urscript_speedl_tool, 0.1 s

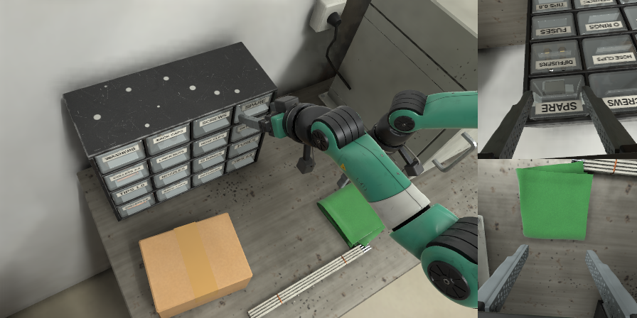R 364 710 416, 0 100 0, -87 0 -49, 80. L 107 575 477, -36 67 65, -87 0 -49, 68. Base. Camera 1692, 9 84 53, 99 -11 0

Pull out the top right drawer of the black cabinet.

speedl(in_tool([0.000, 0.000, 0.000, 0.00, 0.00, 0.00]), a=5) # right
rq_move(0) # right
speedl(in_tool([0.000, 0.000, 0.000, 0.00, 0.00, 0.00]), a=5) # left
rq_move(92) # left
set_base([0.000, 0.000, 0.00])
